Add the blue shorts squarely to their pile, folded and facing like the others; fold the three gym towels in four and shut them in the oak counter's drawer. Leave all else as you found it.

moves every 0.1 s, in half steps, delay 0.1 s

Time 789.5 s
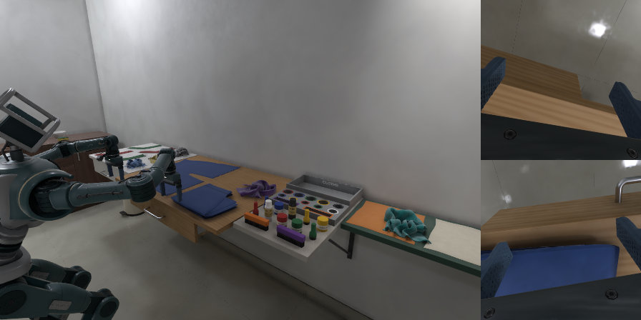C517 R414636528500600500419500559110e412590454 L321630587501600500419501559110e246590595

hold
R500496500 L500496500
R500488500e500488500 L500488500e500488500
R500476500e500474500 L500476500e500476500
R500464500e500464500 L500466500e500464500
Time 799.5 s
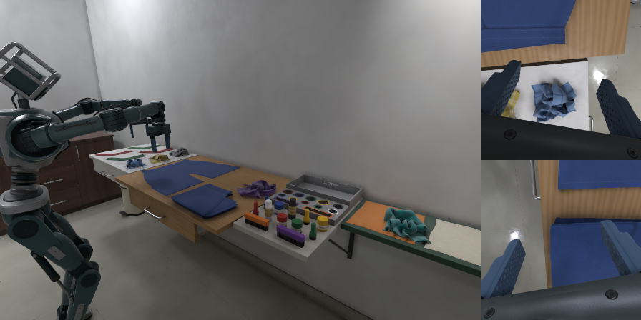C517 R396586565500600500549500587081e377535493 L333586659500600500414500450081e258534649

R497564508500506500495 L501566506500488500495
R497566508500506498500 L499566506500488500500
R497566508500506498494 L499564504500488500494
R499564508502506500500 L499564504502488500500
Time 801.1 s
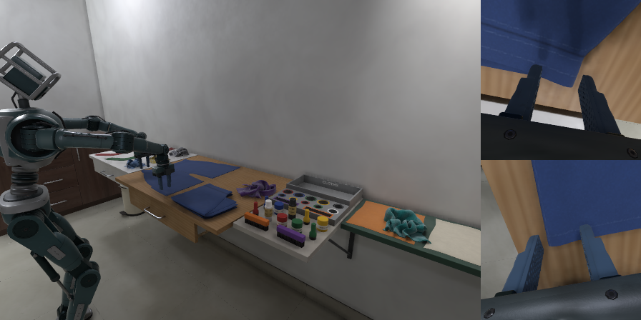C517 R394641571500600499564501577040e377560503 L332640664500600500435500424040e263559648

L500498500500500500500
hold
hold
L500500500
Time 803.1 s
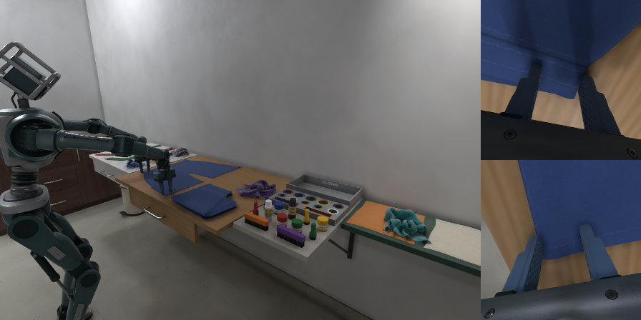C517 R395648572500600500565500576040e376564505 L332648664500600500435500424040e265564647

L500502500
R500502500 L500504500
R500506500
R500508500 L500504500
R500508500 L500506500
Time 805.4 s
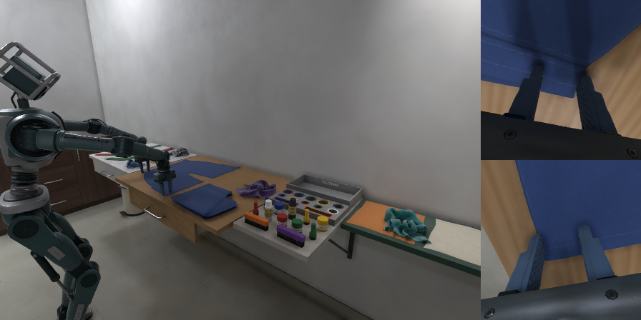C517 R395649572501600501565499576036e376565506 L333648664500600500436500423036e265564646

hold
hold
L498508500
R498510498500500500496 L498508500498500502496
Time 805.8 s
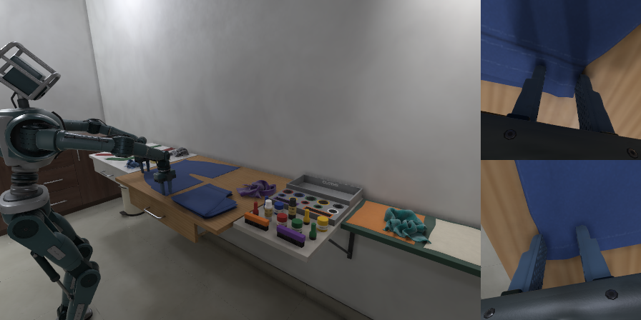C517 R395649572501600500565499576032e375565506 L333648664501600501436501423032e265564647

hold
R499508496498500502497 L496510497500500502497
R501508496498500502500
R500510498498500502497 L496510499500502502497
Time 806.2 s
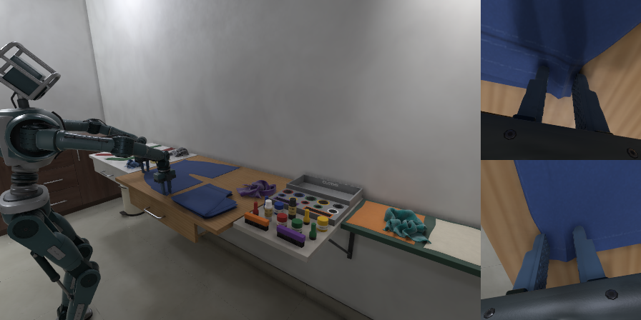C517 R395649572501600501565499576026e376565506 L333648664501600501436501423026e265564647

hold
R499508496 L498508500498500502500
hold
R499510496498500500497 L496510499500500502497
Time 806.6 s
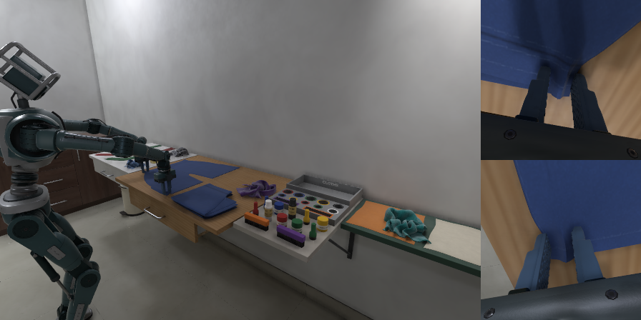C517 R395649572500600501565499576023e375565506 L333648664501600501435501424023e265564647

R499508496498500500497 L496510499500500502500
R499508496498500502497 L496508499500500502497
hold
R501510496498500500497 L496510499498500502497
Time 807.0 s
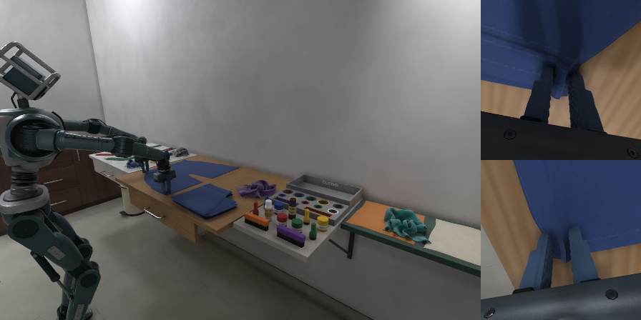C517 R395649572501600501565499576018e376565506 L333648664501600501435501424018e265564647

hold
hold
R499508496
R499508496498500502496 L496508499500500502496
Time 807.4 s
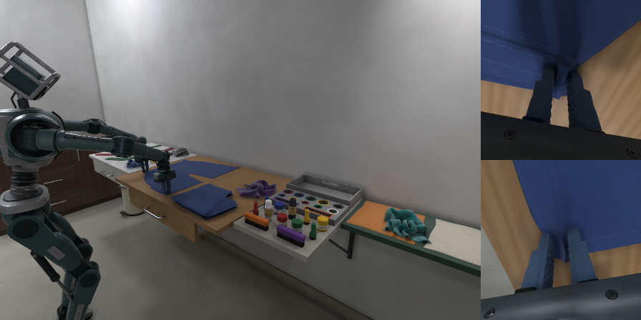C517 R395649572501600501565499576016e375565506 L333648664501600500435501424016e265564647

hold
R501510496 L498510500
hold
R501508496498500500497 L496510499500500502497
R501510496498500500505 L496508499500500502497
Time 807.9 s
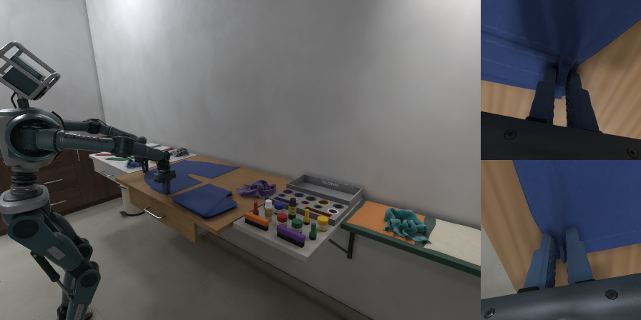C517 R395649572500600501565499576012e375565506 L333648664501600500435501424012e265564646

L498510500500500502497
R499510496498502502490
R501508496498502502497 L498508500
hold
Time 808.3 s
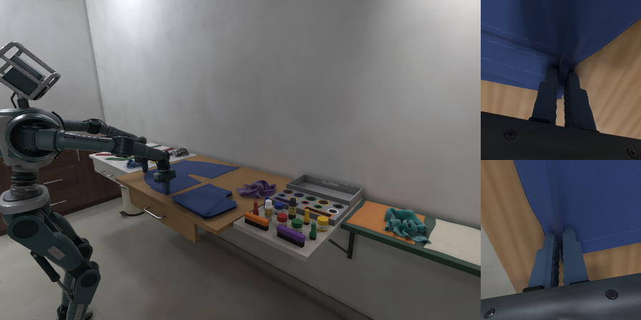C517 R395649572501600501565499576005e375565506 L333648664501600500436501424009e265564646

R501510496 L498508500500500502495
L498508500500500502495
R501510496498500500490
hold
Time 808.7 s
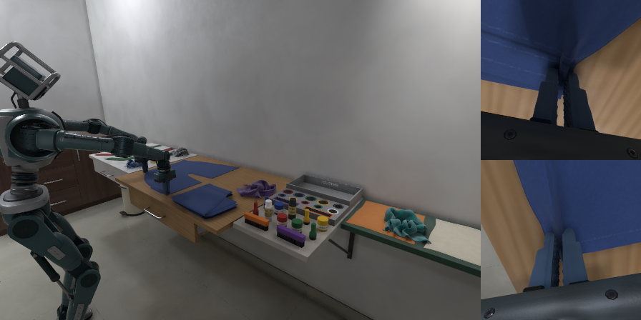C517 R395649572500600501565499576006e375565506 L333648664500600500436500424008e265564646

R499508496 L498510502
hold
R501510496
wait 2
R497496492 L494498497
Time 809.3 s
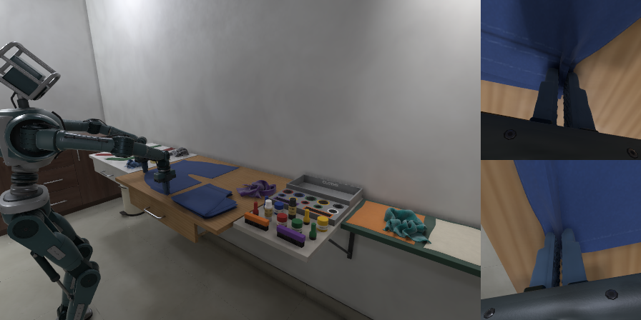C517 R395649572501600501565499576005e375565506 L333648664500600500435500424008e265564646

R494484487 L491486493
R492474487 L489478490
R490470486 L488474488
R488474484 L486480488
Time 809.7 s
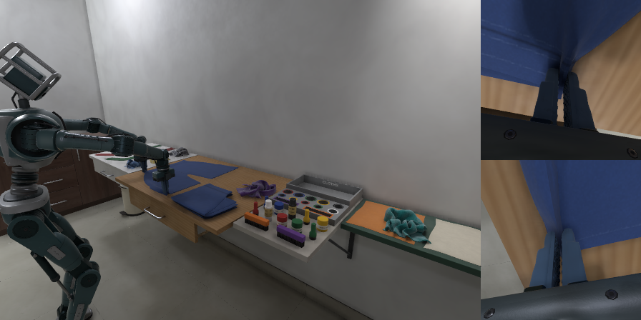C517 R394646571500600500565500576005e376563503 L331645663500600500435500424008e263562648

R488482484 L486484486
R488486482 L486488484
R485490482 L484490484
R483492479 L482492483
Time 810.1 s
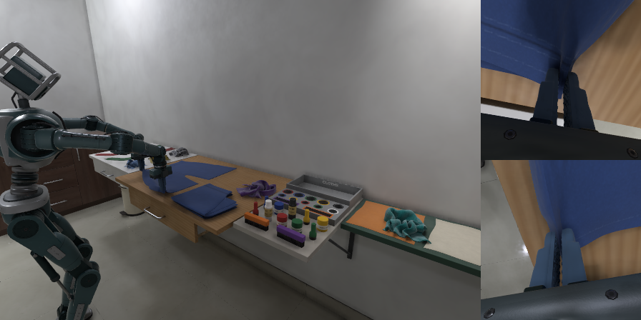C517 R391641567500600500565500576005e378560499 L328642659500600500435500424008e259559650

R483494479 L483494479
R483494475 L481494479
R481494475 L479494477
R479494475 L479494477
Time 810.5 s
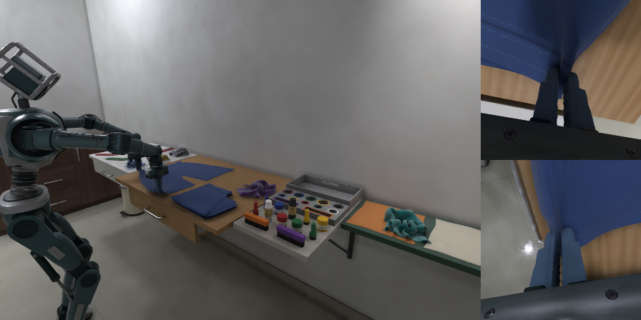C517 R387640563500600500565500576005e378558493 L325640655500600500435500424008e254557652

R478494472 L477494474
R476496470 L476494472498500500500
R474496470 L474496470
R474496470 L474496468
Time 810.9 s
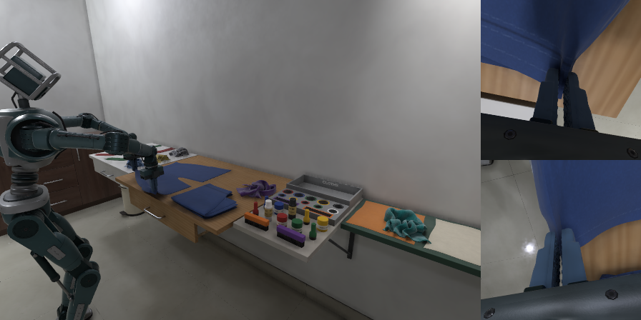C517 R382639557500600500565500576005e379557487 L320639650500600500435500424008e250555653

R474496468 L473496466
R473496466 L471496465
R469496463 L471496465
R469496461 L469496463
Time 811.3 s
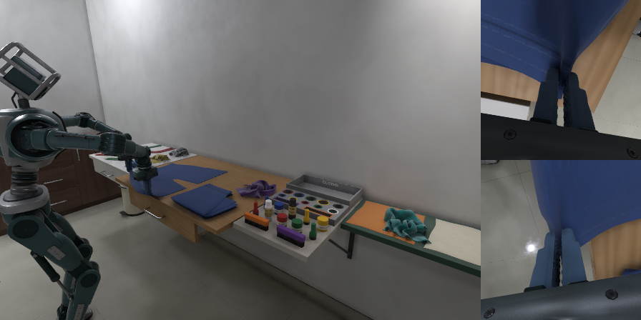C517 R377638550500600500565500576005e378556480 L314638643500600500435500424008e245554654

R467498461 L467496461
R467498461e495492467 L467498461e486490502
R466498459 L466498459
R466498457 L464498456
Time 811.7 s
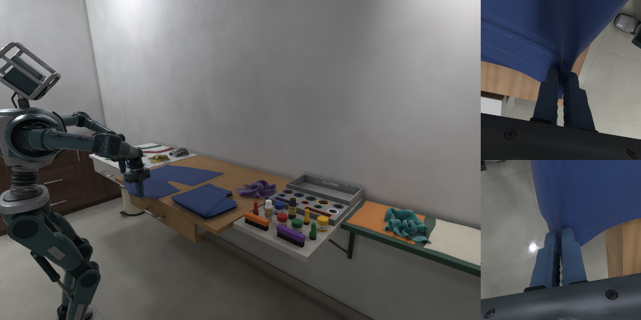C517 R369637542501600500565500576005e377555472 L307637634500600500435500424008e240553655

R462500456 L462498454
R460500454 L462500454
R464500456 L464500456
R478500472 L476500472
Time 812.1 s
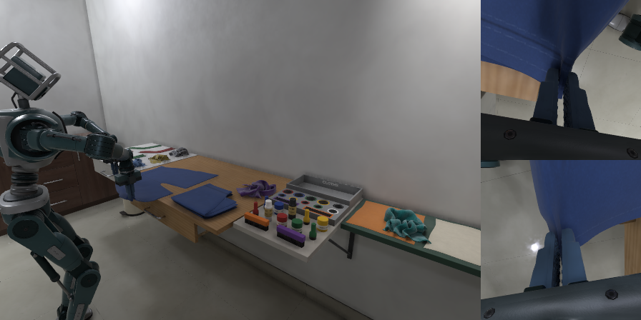C517 R362637532501600500565499576005e375555464 L299637625500600500435500424008e236553656

R491500491
hold
hold
R509480505 L504490501
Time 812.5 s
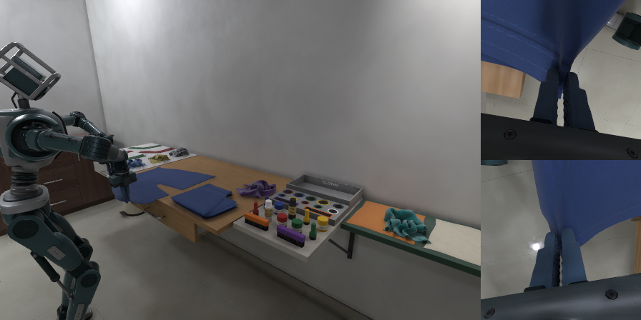C517 R358637529500600500565500576005e374555461 L296637621500600500435500424008e235553656

R517460511500498500500 L508482503
R520454513 L509478505500498500500
R520456515 L509480507
R520456517 L509480507
